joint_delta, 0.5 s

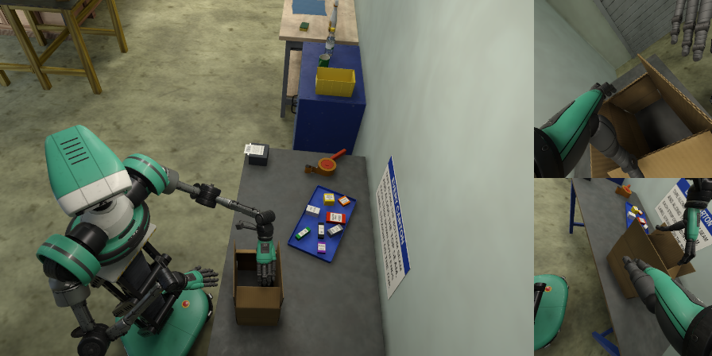R joints 28 28 -41 127 48 -92 1, 332 -20 1049, -8 -10 -99, 47 87 -13, 30, tips 55 104 75, 26 144 97, 5 153 102, -17 142 101, -40 123 85. L joints 41 28 -20 83 64 -86 -44, 542 178 1056, 0 -1 -100, -44 90 -1, 96, tips 16 36 106, 21 -129 107, 4 -131 108, -13 -131 105, -30 -124 85. Torso joints 402. Base. Camera 819 -485 2457, -24 60 -76, 91 41 3

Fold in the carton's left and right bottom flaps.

Rt500500500m499500500r499503496l500500500 L497496499507471520550500t500500500i500500500m500500500r500501500l500499499 B500500500
